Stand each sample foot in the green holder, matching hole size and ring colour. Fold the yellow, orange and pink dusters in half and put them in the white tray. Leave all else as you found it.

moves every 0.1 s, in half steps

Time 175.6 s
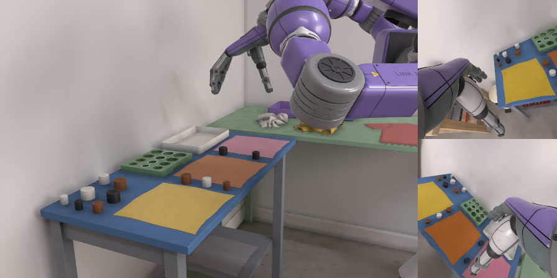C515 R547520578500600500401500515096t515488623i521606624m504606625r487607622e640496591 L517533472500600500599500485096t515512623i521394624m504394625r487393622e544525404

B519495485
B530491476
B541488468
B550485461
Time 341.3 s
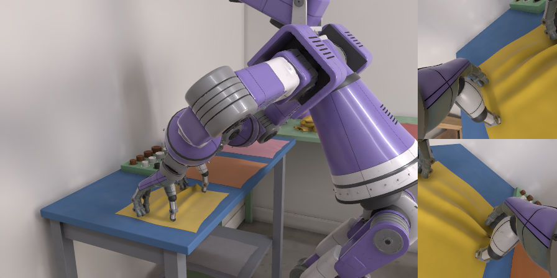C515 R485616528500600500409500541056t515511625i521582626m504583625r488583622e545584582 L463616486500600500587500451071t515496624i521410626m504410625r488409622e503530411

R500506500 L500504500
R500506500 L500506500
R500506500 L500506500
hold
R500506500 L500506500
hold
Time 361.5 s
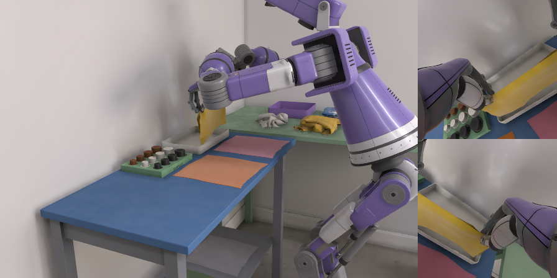C515 R511577672500600500409500541001t516538623i521553626m504555625r488549622e598548696 L490577629500600500588500452000t515457623i522446626m504443624r488449622e503545544

R498520501 L498520501
R500516500 L500516500
R500510500 L499510498
hold
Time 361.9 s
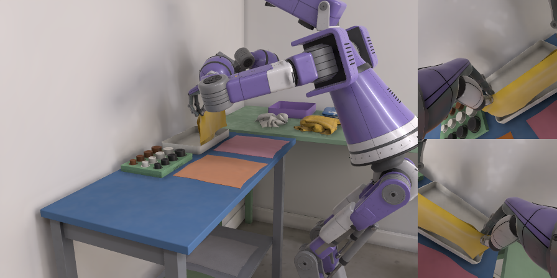C515 R511580672500600500409500541001t516538623i521553626m504555625r488549622e599550696 L490580629500600500588500452000t515457623i522446626m504443624r488449622e504547543

hold
hold
hold
hold
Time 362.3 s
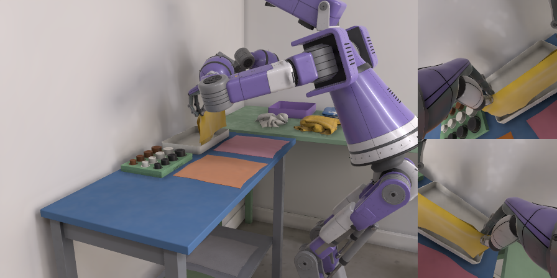C515 R511580672500600500409500541001t516538623i521553626m504555625r488549622e599550696 L490580629500600500588500452000t515457623i522446626m504443624r488449622e504547543

hold
hold
hold
hold
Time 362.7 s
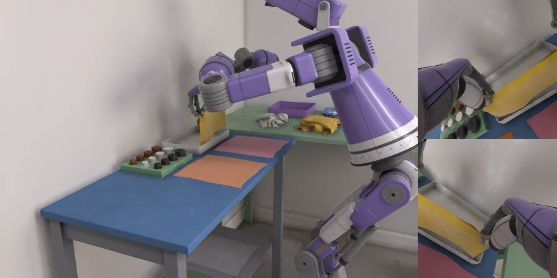C515 R511580672500600500409500541001t516538623i521553626m504555625r488549622e599550696 L490580629500600500588500452000t515457623i522446626m504443624r488449622e504547543

hold
hold
hold
hold
R497506502 L497506502
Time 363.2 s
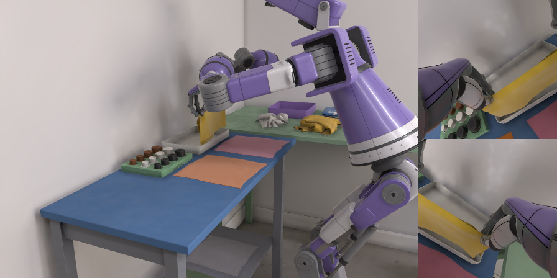C515 R511580672500600500409500541001t516538623i521553626m504555625r488549622e599550696 L490580629500600500588500452000t515457623i522446626m504443624r488449622e504547543

R495512503 L495512503
R493516504 L493514504
R491516505 L493514504
R490514503 L491516505
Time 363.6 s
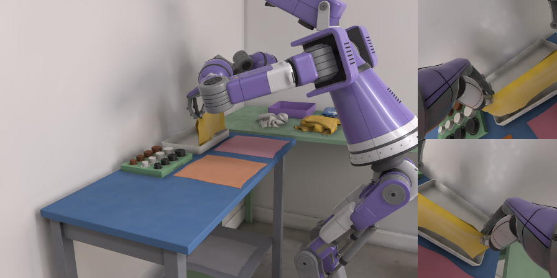C515 R509583673500600500409500541001t516538623i521553626m504555625r488549622e598551696 L488583630500600500588500452000t515457623i522446626m504443624r488449622e504548544

R489514504 L489516504
R487516506 L487516506
R488516507 L485516507
R486516508 L485516507e500498504
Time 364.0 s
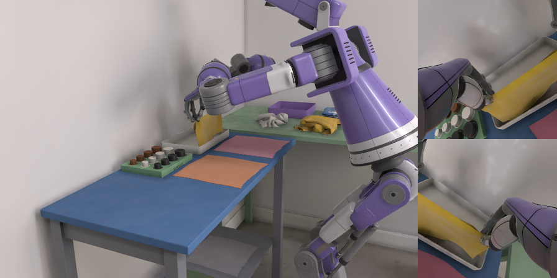C515 R507587674500600500409500541001t516538623i521553626m504555625r488549622e597552695 L485587631500600500588500452000t515457623i522446626m504443624r488449622e505550544

R485518509 L486516508
R484518508 L485516509
R484518508 L484520508
R484518508 L484520508
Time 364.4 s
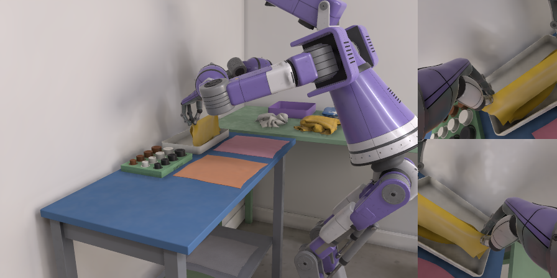C515 R503591676500600500409500541001t516538623i521553626m504555625r488549622e595554693 L482591633500600500588500452000t515457623i522446626m504443624r488449622e505550546

R484520508 L484520508
R484520508e492500495 L484520508
R485520509 L484518508
R483518510 L482518509
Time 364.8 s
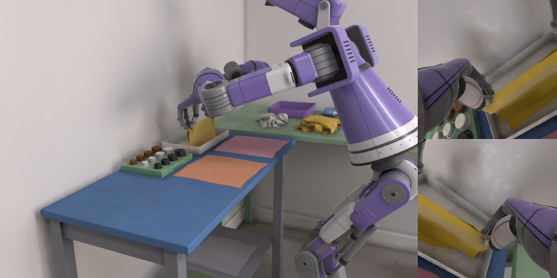C515 R499595677500600500409500541001t516538623i521553626m504555625r488549622e593554692 L478595635500600500588500452000t515457623i522446626m504443624r488449622e505552547

R482520509 L483520510
R482520509 L482520509
R482520509 L482520509
R483518510 L482518509
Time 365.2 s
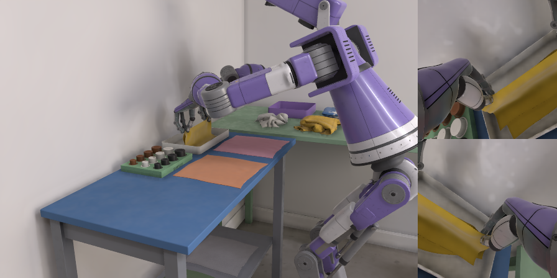C515 R496599679500600500409500541001t516538623i521553626m504555625r488549622e591556690 L474599637500600500588500452000t515457623i522446626m504443624r488449622e506553549

R483518510 L483520510
R482520509 L482520509
R482518509 L482518509
R482518509 L482516509
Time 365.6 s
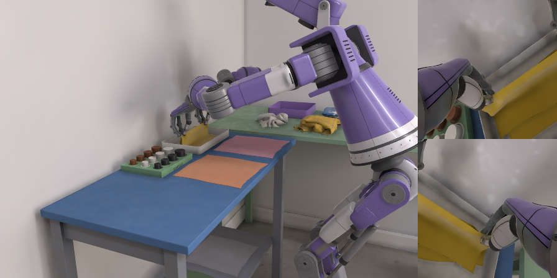C515 R492603681500600500409500541001t516538623i521553626m504555625r488549622e588557687 L471603639500600500588500452000t515457623i522446626m504443624r488449622e507555552

R483516510 L485516509
R485516509 L484516508
R485516507 L484518508
R485516507 L485518507
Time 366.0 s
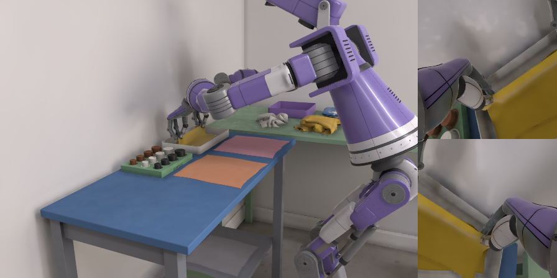C515 R488607683500600500409500541001t516538623i521553626m504555625r488549622e586558685 L467607641500600500588500452000t515457623i522446626m504443624r488449622e508556555

R485516507 L485516507
R485516507 L488514507
R488516507 L488514507
R490514506 L489516504
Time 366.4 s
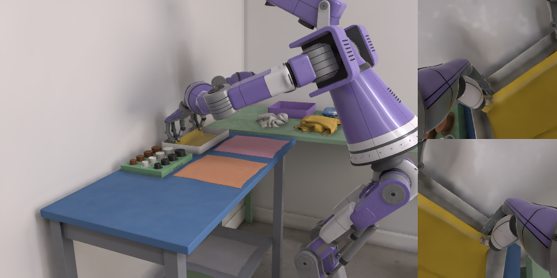C515 R486610684500600500409500541001t516538623i521553626m504555625r488549622e583558683 L465610642500600500588500452000t515457623i522446626m504443624r488449622e508557558

R491514505 L490516503
R493514504 L493514504
R493512504 L493512504
R496508500 L495508503
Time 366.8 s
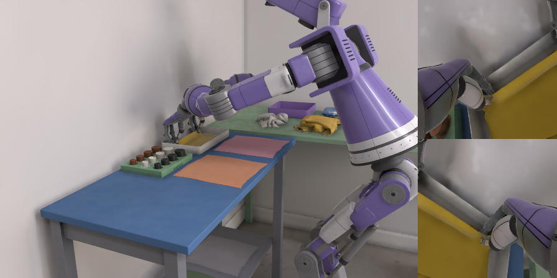C515 R484613685500600500409500541001t516538623i521553626m504555625r488549622e581559681 L463613643500600500588500452000t515457623i522446626m504443624r488449622e509558560

R498504501
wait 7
Lt502492497i498510497
Lt501498499i498504498m500499500r500496500
Lt501507501i499496499m500496501r500491500
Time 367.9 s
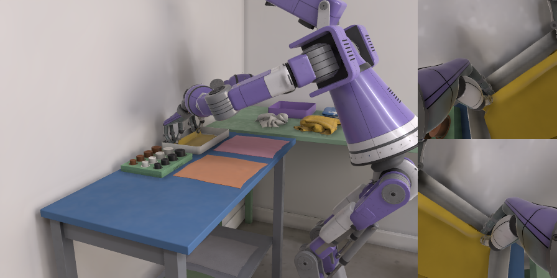C515 R484613685500600500409500541001t516538623i521553626m504555625r488549622e581559681 L463613643500600500588500452000t514458623i522446626m504443624r488449622e509558560

Lt501510501i499492499m500495501r500489500
Lt501511502i500492500
L500500500m499496501
Lt500502501i500498501m499496502
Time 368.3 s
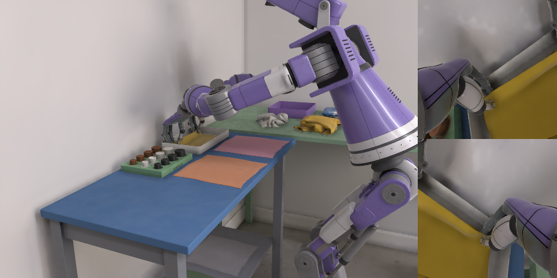C515 R484613685500600500409500541001t516538623i521553626m504555625r488549622e581559681 L463613643500600500588500452014t515468624i521438625m504440624r488438622e509558560

Li500501500
Li500501500
Lm500497501
hold
L498498501m500497501
L498494501
L500486500e493488500
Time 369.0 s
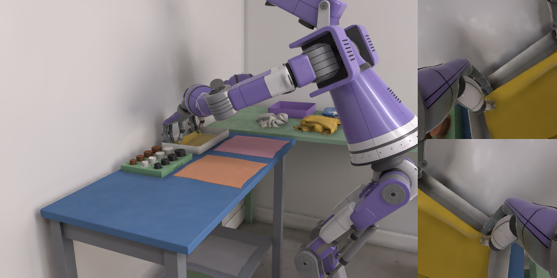C515 R484613685500600500409500541001t516538623i521553626m504555625r488549622e581559681 L463613643500600500588500452015t515468625i521438626m504438626r488438622e509558560

L500480500
R500500500 L503480498m500500499
L513482494m500502499
L522488489
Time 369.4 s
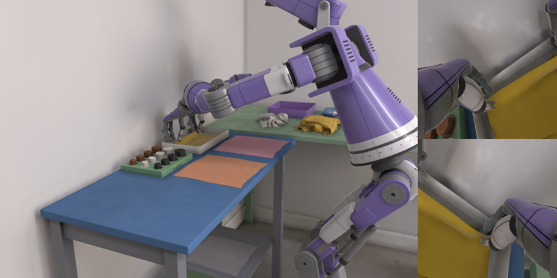C515 R484613685500600500409500541001t516538623i521553626m504555625r488549622e581559681 L464608642500600500588500452016t515468625i521438626m504437625r488438622e508556558

L528494488
L529500487
L529500487
L528504488
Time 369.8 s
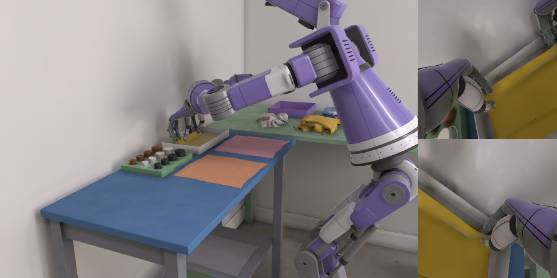C515 R484613685500600500409500541001t516538623i521553626m504555625r488549622e581559681 L470608640500600500588500452015t515468625i521438626m504438625r488438622e508557553

L523512491
L516520492
L509522495
L502520499
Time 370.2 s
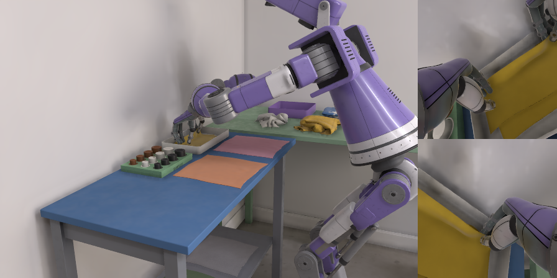C515 R484613685500600500409500541001t516538623i521553626m504555625r488549622e581559681 L473610638500600500588500452015t515468625i521438626m504438625r488438622e508559551

L500518500
L500514500
hold
hold
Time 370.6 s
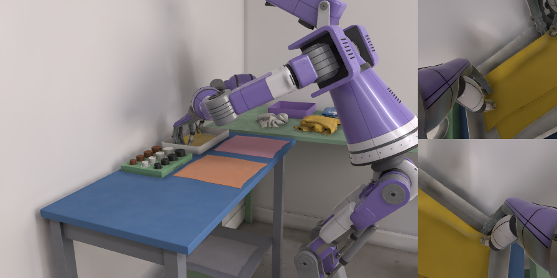C515 R484613685500600500409500541001t516538623i521553626m504555625r488549622e581559681 L474614638500600500588500452015t515468625i521438626m504438625r488438622e509560551

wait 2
L500502500
hold
L501502502
L501502502
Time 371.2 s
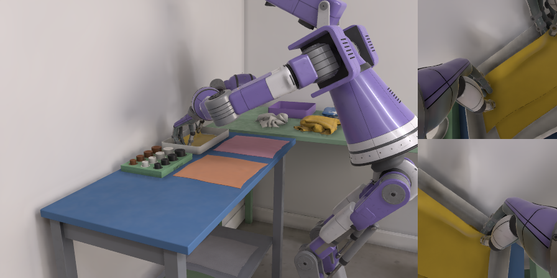C515 R484613685500600500409500541001t516538623i521553626m504555625r488549622e581559681 L474614638500600500588500452015t515468625i521438626m504438625r488438622e509560551

L500502500
L500502500
L500502500
L500502500
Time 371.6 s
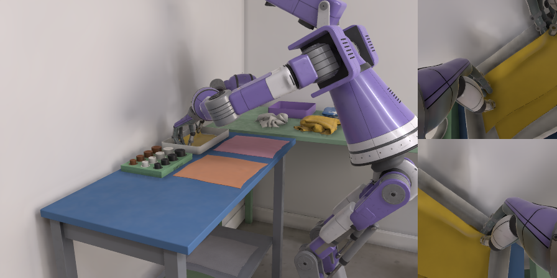C515 R484613685500600500409500541001t516538623i521553626m504555625r488549622e581559681 L474615638500600500588500452015t515468625i521438626m504438625r488438622e509561552

L500502500
hold
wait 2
L502502499
L506502499
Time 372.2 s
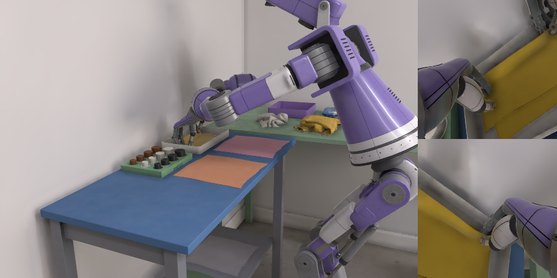C515 R484613685500600500409500541001t516538623i521553626m504555625r488549622e581559681 L474615638500600500588500452015t515468625i521438626m504438625r488438622e509561552

L510502497
L510502497
L510502497
L510502497
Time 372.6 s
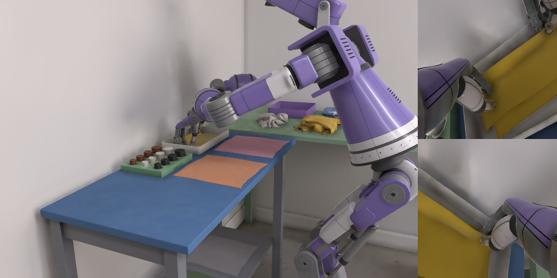C515 R484613685500600500409500541001t516538623i521553626m504555625r488549622e581559681 L476615637500600500588500452014t515467625i521438626m504438625r488438622e509561551

L508502498t500501500
L508502498
L510502497t500502500
L510500497
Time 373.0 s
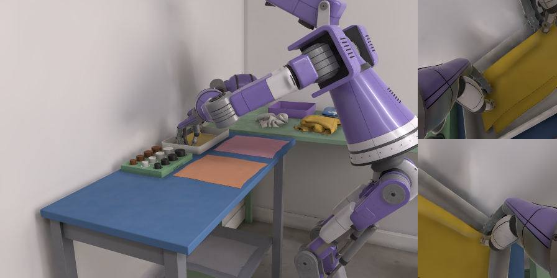C515 R484613685500600500409500541001t516538623i521553626m504555625r488549622e581559681 L478615637500600500588500452014t515467624i521438626m504438625r488438622e510562550

L508500498i500500499
Lt500502500
hold
hold
L500498500i500500501
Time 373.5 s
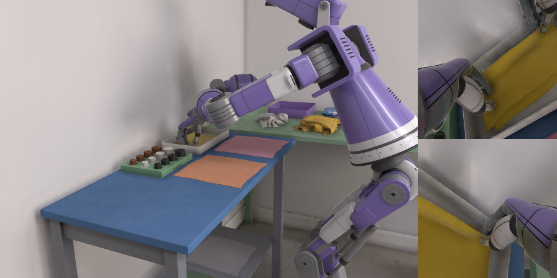C515 R484613685500600500409500541001t516538623i521553626m504555625r488549622e581559681 L478615636500600500588500452015t515469624i521438625m504438625r488438622e510562549

Rt500509497i499494497m500498499r500502500 L500494500t500497499m500501499r500505500
Rt499501499i500502499m500503500r499508500 L498488501t501492498i500502499m500502499
Rt499494501i500508500m500507501r500513501 L498486501t500499500i500500499m500500501r500499500
Rt499492501i500509500m500507500r500511500 Lt500502501i500499500m500499501
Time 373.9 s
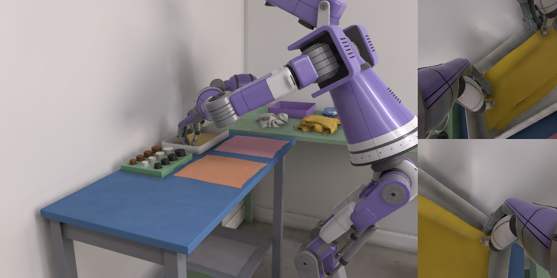C515 R484613685500600500409500541007t515536624i521558625m504559625r487558622e581559681 L478613637500600500588500452011t515465623i521439624m504439625r488440622e509561549

Rr500507499
Ri500503500r500503499
Rt500499500 L500500500
Rm500503501
R500494500 L500492500
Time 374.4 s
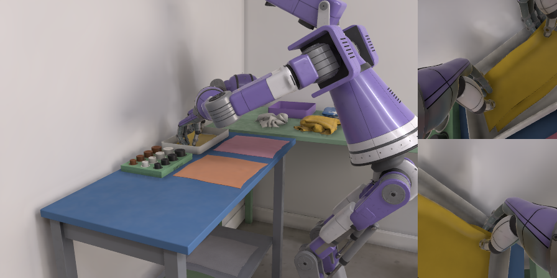C515 R484613685500600500409500541016t515531624i521563625m504561624r487563621e581559681 L478613637500600500588500452015t515468624i521438625m504438626r488438622e509561549

R500480500 L500482500
R498466501 L500468500
R500456500m500499500e499476514 L500458500
R506450494 L501454495
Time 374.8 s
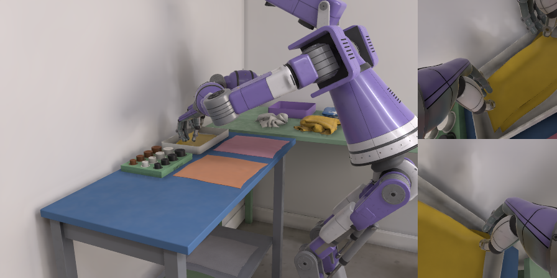C515 R484607685500600501409500541017t515531624i521563625m504564625r487563621e581556683 L478607637500600500588500452015t515468624i521438625m504438626r488438622e508559549

R515450486 L504450491
R522456478 L509456480
R528470469 L514468468e493482469
R531482470 L515482463e495486465
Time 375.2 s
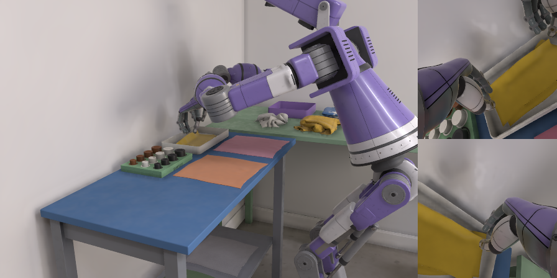C515 R488598681500600501409499541017t515531624i521563625m504563625r487563621e584554686 L480598632500600500588500452015t515468624i521438625m504438626r488438622e506555544

R527488475 L514490468
R517494482 L510496478
R506498491
hold
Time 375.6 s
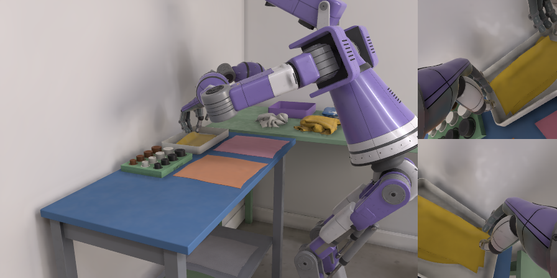C515 R492596677500600501409500541017t515531624i521563625m504563625r487563621e587554688 L482596627500600500588500452015t515468624i521438625m504438626r488438622e506554540

hold
hold
R505502485t500494500i500506500m500506500r500506500 L503500486t500506500i500495500m500495500r500495500
R512502469t500488500i500512500m500512500r500511500 L506502471t500511500i500489500m500489500r500490500
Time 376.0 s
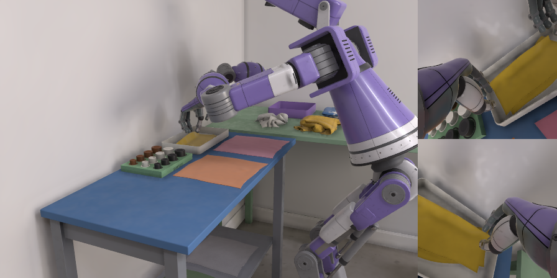C515 R492596676500600500409500541019t515530624i521564625m504564625r487564621e587554688 L483596627500600500588500452017t515469624i521437625m504437626r488437622e506554539

R515502456t500486500i500514500m500514500r500511500 L507502461t500515500i500486500m500486500r500486500
R517502450i500509500m500509500r500510500 L508502455r500489500
R519504442 L510504447
R521506438500502500500r500503500 L511506442499502498500
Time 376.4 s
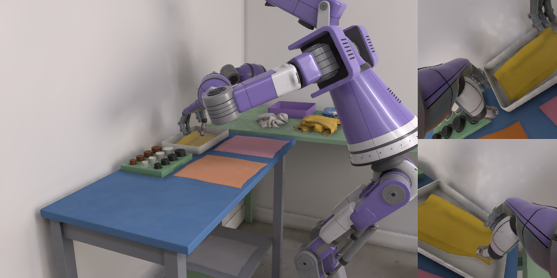C515 R496596666500600500409500541045t515517624i521577625m504577625r487577621e587557687 L484597617500600500588500452045t515483624i521423625m504423626r488423622e508554529

R525506429 L512506434
R527504425e490510487 L512504432
R529506420e485510483 L514504426
R528506415e481514476 L516506422500502500500
